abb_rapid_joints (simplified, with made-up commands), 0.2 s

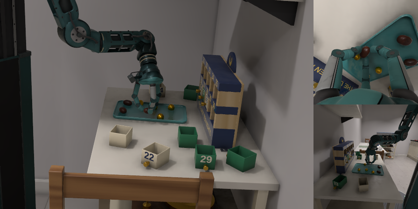R joints -59 14 74 -46 -96 -82, 350 261 44, 9 -7 -99, -74 66 -11, 24, tips 0 -20 153, 18 10 152, -17 10 152. Torso joints 845. Base. Camera 1025 -971 583, -43 83 -35, 87 48 7
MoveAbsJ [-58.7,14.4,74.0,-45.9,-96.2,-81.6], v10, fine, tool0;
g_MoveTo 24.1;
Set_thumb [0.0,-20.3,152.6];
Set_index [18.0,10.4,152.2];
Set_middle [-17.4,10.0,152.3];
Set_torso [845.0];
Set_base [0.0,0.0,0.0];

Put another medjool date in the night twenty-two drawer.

MoveAbsJ [-54.0,18.6,67.7,-43.7,-103.2,-70.5], v150, fine, tool0;
g_MoveTo 9.5;
Set_thumb [0.0,-13.8,150.1];
Set_index [12.6,6.8,150.0];
Set_middle [-9.8,5.8,148.9];
Set_base [-0.1,0.0,0.0];
